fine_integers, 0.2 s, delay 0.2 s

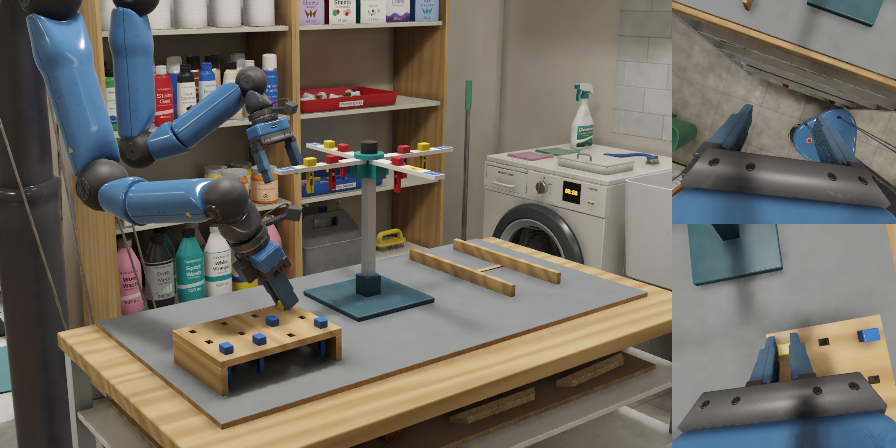R 536 -354 87, 35 35 -87, 71 -71 0, 19. L 422 196 197, 36 -16 -92, -60 -80 -9, 84. Base. Camera 843 -1802 612, -14 96 -26, 99 15 0
53610,-35369,8708,-26458,-10952,-7001,1888,42183,19628,19683,28771,-9879,6182,8438,0,0,0

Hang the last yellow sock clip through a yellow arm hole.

53589,-35348,12148,-26465,-10949,-7012,888,42185,19633,19681,28770,-9879,6180,8438,3,26,1
